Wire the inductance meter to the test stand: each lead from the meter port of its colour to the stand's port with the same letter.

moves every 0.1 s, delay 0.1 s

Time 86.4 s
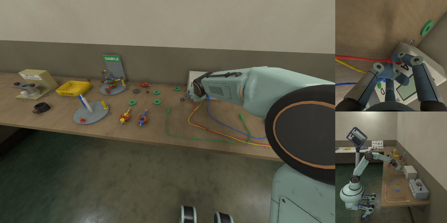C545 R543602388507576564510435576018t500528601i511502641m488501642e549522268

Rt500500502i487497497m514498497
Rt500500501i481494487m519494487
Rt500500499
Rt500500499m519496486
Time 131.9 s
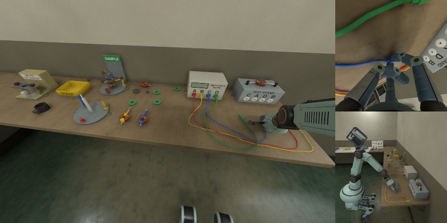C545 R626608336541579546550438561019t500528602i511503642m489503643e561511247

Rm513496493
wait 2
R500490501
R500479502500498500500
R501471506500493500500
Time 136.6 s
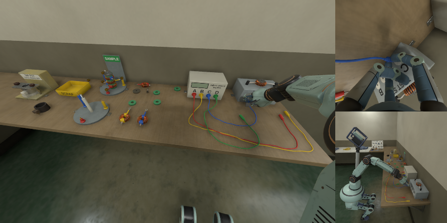C545 R621602377506578562508438578018t500529602i511502642m489499642e575525268

hold
hold
Rt500499499i481497487m520499488
R500500500
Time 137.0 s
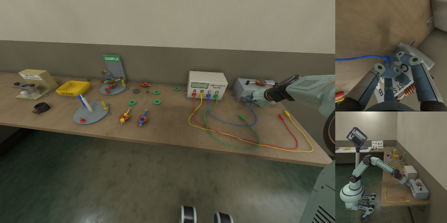C545 R621602377506578562508437578018t500528601i510499641m489496641e575526268

hold
hold
hold
R500499500
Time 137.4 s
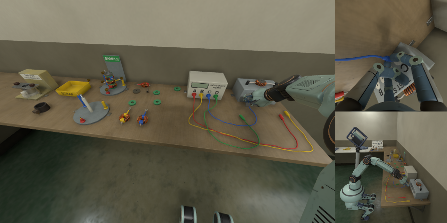C545 R621602377506578562508437578018t500528601i510499641m489496641e575526268

R501497501
R501497502
R501498503
R500499504
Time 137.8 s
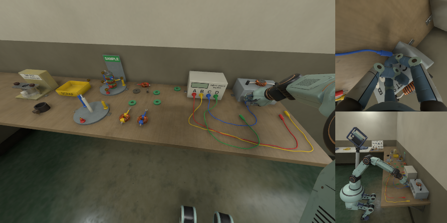C545 R622601377506578562508437578010t500528601i505499638m495496638e575526268

R500499504t500500499
R500500503
Rt500501500
Rt500500501
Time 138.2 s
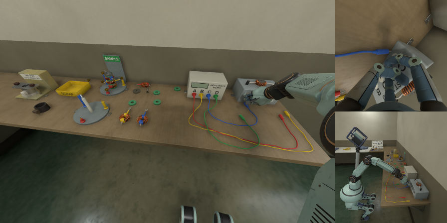C545 R622601379506578562508438578011t500528601i505499638m495496638e575527269

hold
R500499497t500500501
R499497493t500500501
R499497493
hold
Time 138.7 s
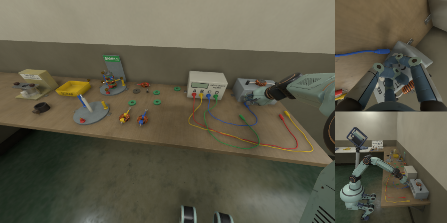C545 R621600377506578562508437577010t500528602i505499638m495496638e574525267

Rt500500499
hold
Ri492500498m508503499
Ri513512509m487515508
hold
Rt500500501
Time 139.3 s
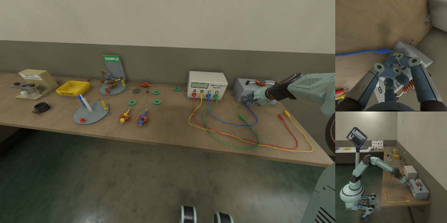C545 R621600376506578562508437578016t500528601i509505643m491503643e574525267

hold
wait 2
Ri501500500
hold
hold
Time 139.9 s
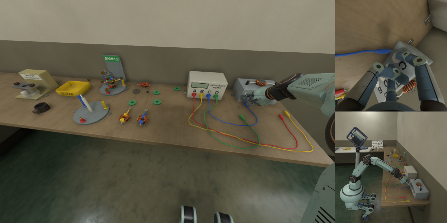C545 R621600376506578562508437578031t500528602i518511647m482511646e574525267

hold
R501504495501495499500
R501510491501491499500
R501514491501491500500
R500516494501493500500
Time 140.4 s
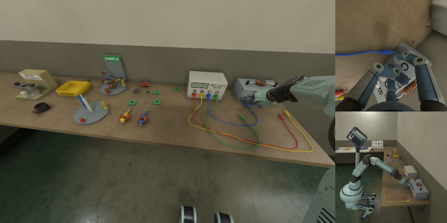C545 R621603374502577563501437577031t500528602i518511647m482511646e576525267

R501516497
R500512499
hold
hold
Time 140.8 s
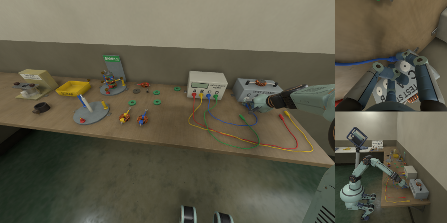C545 R621609373499577564498436577031t500528602i518511647m482511646e577526267

R500500500
hold
Ri494496501m506496501
Ri487492493m513492493
Ri501500499m513492493
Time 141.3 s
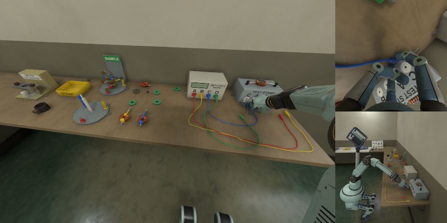C545 R621608373499577564498436577024t500528602i514509647m486508646e577526268

Ri491494497m513492492
Ri487493492m513494492
Ri486493492m513495491
Rm514497491
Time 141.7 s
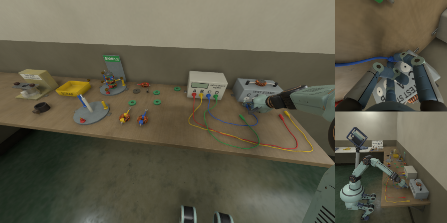C545 R621608373499577564498436577019t500528602i513505644m491502642e577526267

Ri489497494
hold
Rt500500497
hold
hold
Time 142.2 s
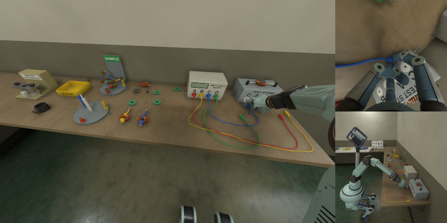C545 R621608373499577564498436577019t500528599i514505644m491502641e577526268

hold
Ri506504500m495503500
Rt500500501i506504499m494504499
Rt500500502i506504499
Ri506504500m493504499
